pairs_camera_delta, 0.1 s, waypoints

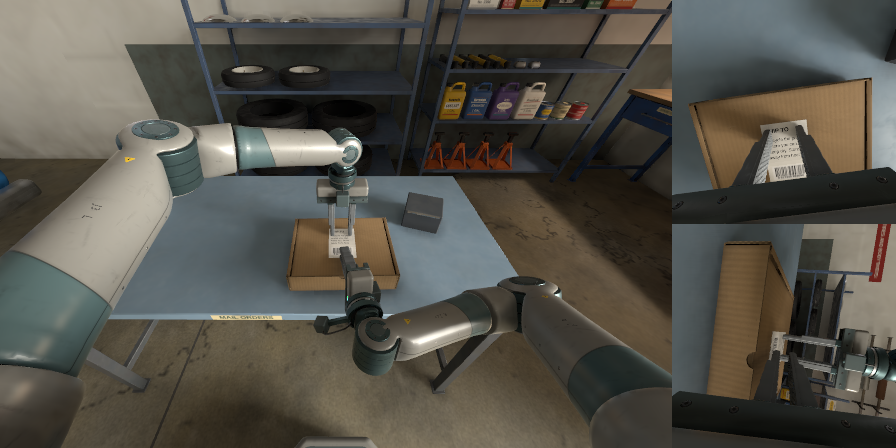R 23 80 637, -16 -48 86, 0 -87 -49, 14. L 15 19 728, 0 74 67, 100 -2 2, 40. Base. Head 0 42. Camera 581, 0 -74 -67

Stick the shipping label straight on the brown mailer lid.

R: position x=+1 y=+3 z=-5 rotation rx=+0.1 ry=+0.3 rz=-0.1 | L: position x=+0 y=+1 z=+1 rotation rx=-0.1 ry=+0.0 rz=-0.1 | base forward=+0 left=+0 turn_left=+0.0 | head pan=+0.4 tilt=+0.1
